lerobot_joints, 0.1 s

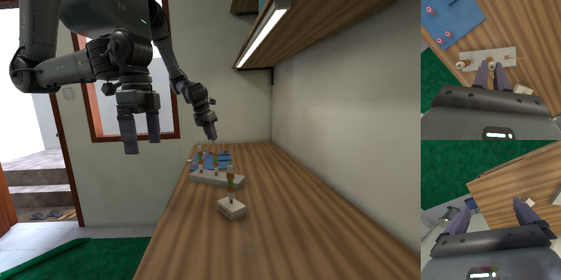R joints -33 -5 9 131 5 -98 -14, 239 -290 298, 0 0 -100, 0 100 0, 94. L joints 8 28 -63 106 5 -95 -67, 320 136 224, 21 31 -93, 82 -57 0, 18. Torso joints 734. Base. Camera 488 -696 394, -20 96 -21, 98 20 -6
{"right_j1.pos": -32.7, "right_j2.pos": -4.8, "right_j3.pos": 8.5, "right_j4.pos": 131.3, "right_j5.pos": 4.7, "right_j6.pos": -98.3, "right_j7.pos": -14.4, "right_grip.pos": 100, "left_j1.pos": 8.0, "left_j2.pos": 28.1, "left_j3.pos": -63.0, "left_j4.pos": 106.0, "left_j5.pos": 5.3, "left_j6.pos": -94.8, "left_j7.pos": -67.4, "left_grip.pos": 19, "t1.pos": 734.0, "forward.pos": 0.0, "left.pos": 0.0, "turn_left.pos": 0.0}

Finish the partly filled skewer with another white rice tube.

{"right_j1.pos": -32.7, "right_j2.pos": -4.7, "right_j3.pos": 8.5, "right_j4.pos": 131.3, "right_j5.pos": 4.7, "right_j6.pos": -98.3, "right_j7.pos": -14.4, "right_grip.pos": 100, "left_j1.pos": 7.7, "left_j2.pos": 28.3, "left_j3.pos": -62.5, "left_j4.pos": 105.4, "left_j5.pos": 5.2, "left_j6.pos": -93.9, "left_j7.pos": -67.7, "left_grip.pos": 17, "t1.pos": 734.0, "forward.pos": 0.0, "left.pos": 0.0, "turn_left.pos": 0.0}
